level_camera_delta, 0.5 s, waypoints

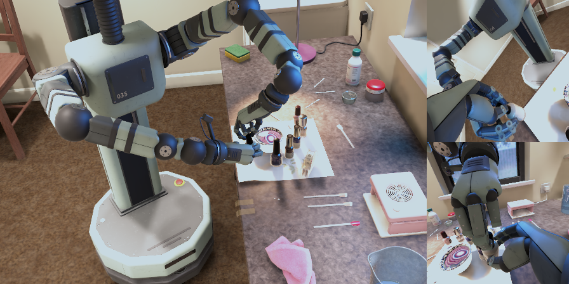R 42 838 976, 34 53 77, 91 2 -41, 21, tips 5 22 104, 22 55 107, 6 55 107, -9 36 47. L 41 799 985, 0 100 0, 100 0 -1, 3, tips 14 -35 103, 19 -45 104, 5 -55 106, -9 -36 47. Camera 955, -5 64 77, 100 8 0

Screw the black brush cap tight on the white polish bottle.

R499500501500500500486t502522493i497486496m499487494r500500500 L501500500500523500497t497490496i499504499m500512495r500500501
